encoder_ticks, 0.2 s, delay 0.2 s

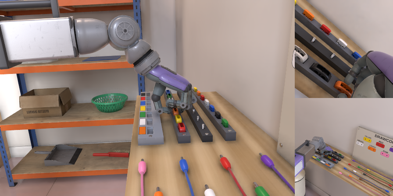R joints -26 91 103 -9 -55 15, 681 295 10, 0 0 -100, 97 23 0, 4, tips 17 32 104, 18 64 105, 7 36 87, -9 31 78, -18 32 70. Torso joints 501. Base. Camera 740 -242 212, -22 94 -28, 98 21 -5
1755,3084,103,1944,1422,2223,4,17,32,104,18,64,105,7,36,87,-9,31,78,-18,32,70,501,0,0,2048

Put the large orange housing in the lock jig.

1755,3084,103,1944,1422,2223,0,17,37,104,18,64,104,7,36,87,-9,31,78,-18,32,71,501,0,0,2048
